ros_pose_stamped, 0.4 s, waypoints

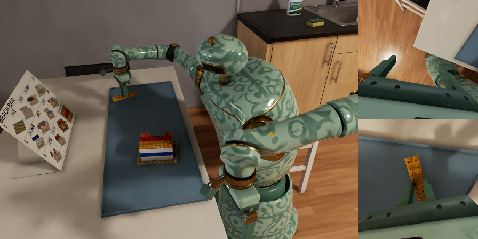R 506 -513 71, 0 0 -100, 21 -98 0, 25. L 352 433 194, 0 0 -100, 0 -100 0, 110. Base. Camera 590 838 792, -22 -80 -56, -95 29 -5
right_pose: {position: {x: 0.5057, y: -0.5125, z: 0.0707}, orientation: {x: 0.995, y: 0.104, z: 0.000, w: 0.000}}
right_gripper: {position: 0.0245}
left_pose: {position: {x: 0.3518, y: 0.4325, z: 0.1941}, orientation: {x: -1.000, y: 0.000, z: 0.001, w: 0.000}}
left_gripper: {position: 0.1100}
base: {forward: 0.0000, left: 0.0000, turn_left: 0.000}

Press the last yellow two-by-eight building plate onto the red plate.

right_pose: {position: {x: 0.4800, y: -0.3703, z: 0.0962}, orientation: {x: 1.000, y: 0.021, z: -0.002, w: -0.003}}
right_gripper: {position: 0.0000}
left_pose: {position: {x: 0.3518, y: 0.4328, z: 0.1939}, orientation: {x: -1.000, y: 0.000, z: 0.000, w: 0.000}}
base: {forward: 0.0000, left: -0.0001, turn_left: 0.000}
